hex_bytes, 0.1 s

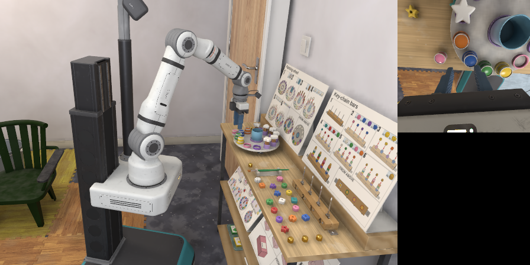R 202 573 1393, -1 100 -1, 28 -1 -96, 40. Base. Camera 655, 1 41 91, 100 -2 0

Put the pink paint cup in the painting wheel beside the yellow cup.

8167508297FB80B8E3A2D800800800
